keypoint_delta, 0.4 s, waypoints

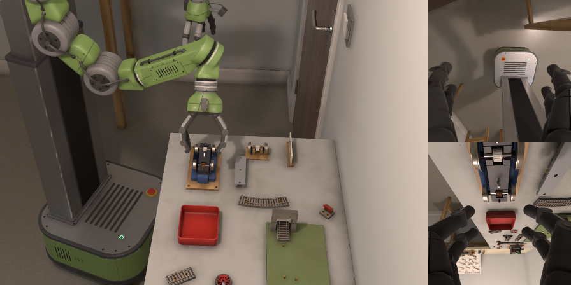R -22 1040 1120, -3 82 -58, 100 0 -6, 67, tips 19 -42 147, 18 41 147, -18 42 147, -18 -42 147. L -42 988 1567, 0 100 0, -38 0 -93, 126, tips 18 74 147, 18 -74 147, -18 -74 147, -18 74 147. Base. Camera 1148, 0 67 74, 100 -1 0

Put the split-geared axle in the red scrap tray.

R499536484495502502504502501t500500500i500501500m500500500r500501500 L499500500501500500501500500 B500500500
